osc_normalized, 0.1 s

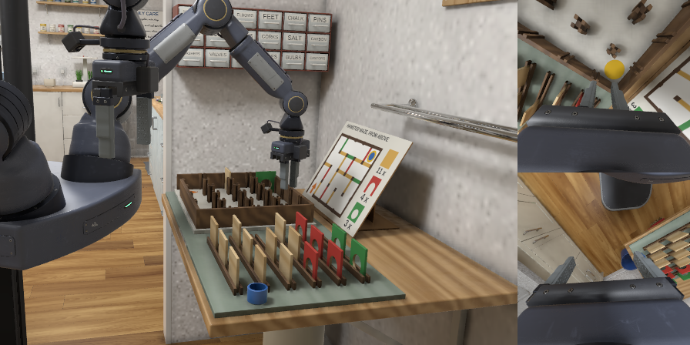R 321 -229 1124, 0 0 -100, 0 100 0, 110. L 468 446 912, 0 0 -100, 53 85 0, 27. Base. Camera 676 -943 1265, -20 95 -22, 98 22 4

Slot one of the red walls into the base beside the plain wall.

[0.000, 0.000, 0.000, 0.000, 0.000, 0.000, -1.00, 0.051, -0.120, 0.000, 0.001, 0.005, -0.111, 0.51, 0.000, 0.000, 0.000]
